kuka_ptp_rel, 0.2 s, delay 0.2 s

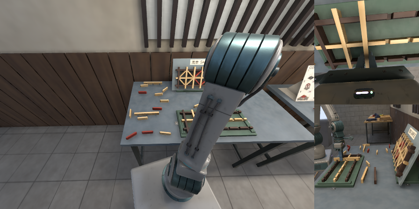R joints 32 11 -22 131 7 39 -44, 277 -283 55, 0 0 -100, -25 -97 0, 11. Torso joints 450. Base. Camera 1 127 622, 66 -19 -73, -28 -96 0

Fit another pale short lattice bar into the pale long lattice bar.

PTP_REL {A1 0.15, A2 0.45, A3 0.11, A4 0.26, A5 0.36, A6 -0.68, A7 -0.36}
GRIP(0.2)
